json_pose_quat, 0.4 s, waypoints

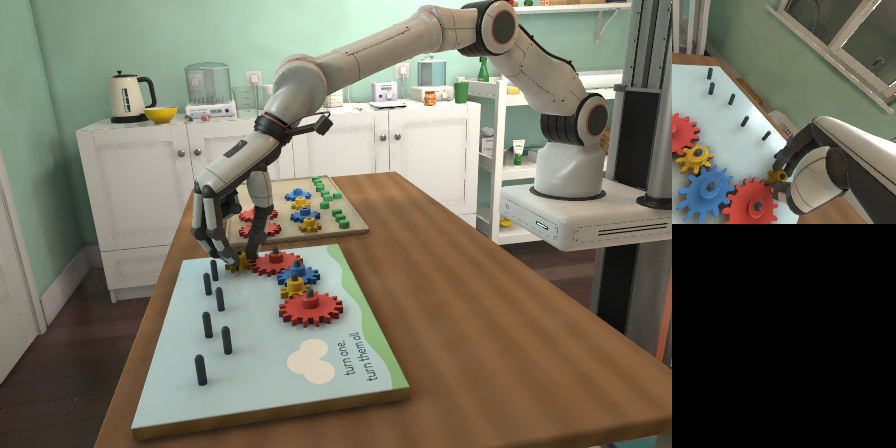R 846 293 52, 1 1 -100, 95 30 2, 14, tips 21 48 176, 34 81 178, 9 85 178, -14 61 80, -31 59 72. Base. Camera 813 1089 348, -15 -94 -31, -98 18 -5
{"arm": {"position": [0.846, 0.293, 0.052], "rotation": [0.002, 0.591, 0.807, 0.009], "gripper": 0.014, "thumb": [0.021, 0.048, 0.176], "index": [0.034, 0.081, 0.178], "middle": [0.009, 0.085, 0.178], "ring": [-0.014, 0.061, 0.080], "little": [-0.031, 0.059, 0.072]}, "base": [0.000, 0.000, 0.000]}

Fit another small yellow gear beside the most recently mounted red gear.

{"arm": {"position": [0.846, 0.291, 0.048], "rotation": [0.003, 0.592, 0.806, 0.009], "gripper": 0.000, "thumb": [0.020, 0.056, 0.174], "index": [0.033, 0.080, 0.177], "middle": [0.008, 0.078, 0.175], "ring": [-0.014, 0.062, 0.079], "little": [-0.030, 0.059, 0.072]}}
